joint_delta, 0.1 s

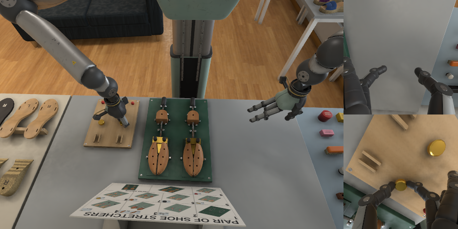R joints 77 61 -122 117 -52 -24 -85, 345 -312 18, 0 0 -100, -71 -70 0, 23, tips 0 -21 145, 23 99 132, 0 19 146, -23 97 134. L joints 100 67 -124 126 -67 -11 58, 373 324 138, 0 0 -100, -2 100 0, 62, tips 0 41 145, 23 -102 129, 0 -39 146, -23 -102 129. Torso joints 902. Base. Camera 814 -42 775, -57 -5 -82, -5 100 -2

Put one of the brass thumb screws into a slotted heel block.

R505504502507493501504485t500513495i500494505m500480492r500495504 L500500500500500500500501t500500500i500500500m500500500r500500500 B500500500
